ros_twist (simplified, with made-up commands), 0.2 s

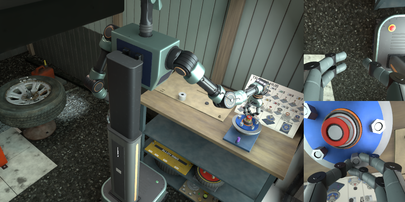R 524 -536 980, 0 0 -100, 12 99 0, 0, tips 0 -11 144, 12 16 147, -12 -5 139. L 104 330 660, -2 12 -99, -8 -99 -12, 30, tips 0 24 145, 12 -23 147, -12 -23 147. Base. Camera -889 -731 2028, 64 45 -62, 61 -79 6

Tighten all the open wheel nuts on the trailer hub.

right_twist: {linear: {x: -0.001, y: 0.000, z: 0.030}, angular: {x: 0.00, y: 0.00, z: 0.00}}
right_gripper: {position: 0.000}
right_thumb: {thumb_x: 0.000, thumb_y: -0.054, thumb_z: 0.036}
right_index: {index_x: 0.000, index_y: 0.059, index_z: 0.033}
right_middle: {middle_x: 0.000, middle_y: 0.000, middle_z: 0.000}
left_twist: {linear: {x: 0.000, y: 0.000, z: 0.000}, angular: {x: 0.00, y: 0.00, z: 0.00}}
left_gripper: {position: 0.030}
left_thumb: {thumb_x: 0.000, thumb_y: 0.000, thumb_z: 0.000}
left_index: {index_x: 0.000, index_y: 0.000, index_z: 0.000}
left_middle: {middle_x: 0.000, middle_y: 0.000, middle_z: 0.000}
cmd_vel: {linear: {x: 0.000, y: 0.000}, angular: {z: 0.00}}
